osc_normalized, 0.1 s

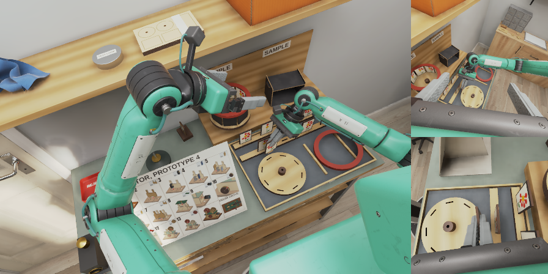R 551 -137 113, -10 60 -79, 99 17 0, 3. L 471 25 555, 20 -81 -56, -95 -30 9, 110. Base. Camera 112 181 958, 56 -10 -82, -35 -93 -13

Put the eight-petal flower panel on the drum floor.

[-0.032, 0.018, -0.015, 0.000, 0.000, 0.014, 1.00, 0.000, 0.000, 0.000, 0.000, 0.000, 0.000, -1.00, 0.000, 0.000, 0.000]
